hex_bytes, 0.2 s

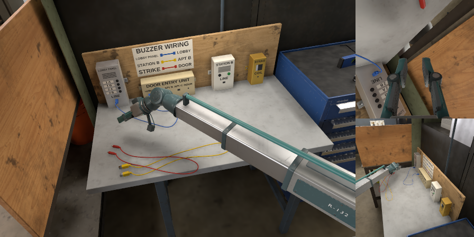R -301 708 845, -82 55 16, -46 -46 -76, 26. Base. Camera 824, -6 65 76, 100 9 0

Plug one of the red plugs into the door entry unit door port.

9389097F48CE9385FBBA6800800800
